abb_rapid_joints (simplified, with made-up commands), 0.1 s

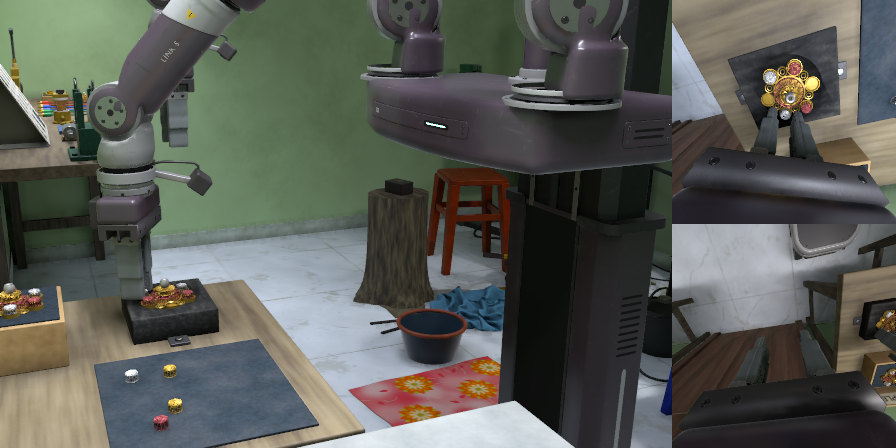R joints 20 23 17 110 0 29 -20, 399 -311 993, 1 0 -100, 0 100 0, 45. L joints -28 62 22 53 0 43 1, 509 -54 847, -1 0 -100, 45 89 0, 21. Torso joints 769. Base. Camera 631 869 1180, -38 -88 -27, -92 40 0
T_ROB_R: MoveAbsJ [19.8,23.3,17.4,109.6,0.1,29.2,-19.8], v10, fine, tool0;
T_ROB_R: g_MoveTo 44.7;
T_ROB_L: MoveAbsJ [-28.3,62.2,21.9,53.5,0.3,43.0,1.0], v10, fine, tool0;
T_ROB_L: g_MoveTo 20.6;
Set_torso [768.8];
Set_base [0.0,0.0,0.0];

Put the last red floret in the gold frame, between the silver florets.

T_ROB_L: MoveAbsJ [-28.2,61.1,22.3,54.2,0.2,42.5,0.6], v50, fine, tool0;
Set_base [-0.2,0.1,0.0];
